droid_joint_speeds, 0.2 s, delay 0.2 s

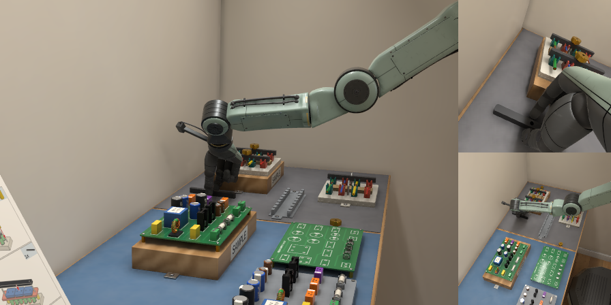R joints -7 47 36 -39 -83 113, 781 -56 869, 21 -3 -98, -13 -99 0, 9, tips 20 36 148, 21 76 150, 8 52 90, -13 48 80. Torso joints 707. Base. Camera 249 1483 1320, 30 -93 -21, -95 -31 2

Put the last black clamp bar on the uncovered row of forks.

[0.00, 0.00, -0.01, 0.00, 0.00, 0.00, 1.00, 0.001, 0.012, 0.001, 0.004, -0.020, 0.000, 0.000, 0.000, 0.000, 0.000, 0.000, 0.000, 0.000, 0.000, 0.000, 0.00]
